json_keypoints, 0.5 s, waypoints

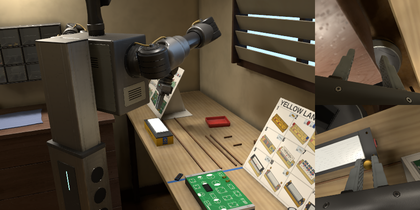R 418 16 885, -27 19 -94, 66 75 -4, 16. L 369 303 881, 0 0 -100, 21 -98 0, 47. Base. Camera -785 -954 1415, 74 60 -32, 61 -79 -6
{"right": {"points": [450.7, -7.1, 998.2, 406.0, 2.1, 885.7, 429.9, 29.4, 884.3]}, "left": {"points": [368.9, 303.1, 1000.6, 375.8, 270.6, 880.5, 362.0, 336.1, 880.6]}, "base": [0.0, 0.0, 0.000]}

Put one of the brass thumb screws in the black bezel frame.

{"right": {"points": [449.8, 3.7, 970.8, 410.3, 20.4, 858.2, 422.2, 36.5, 858.3]}, "left": {"points": [369.1, 303.2, 1000.5, 376.1, 270.7, 880.5, 362.2, 336.1, 880.6]}, "base": [0.1, 0.0, 0.001]}
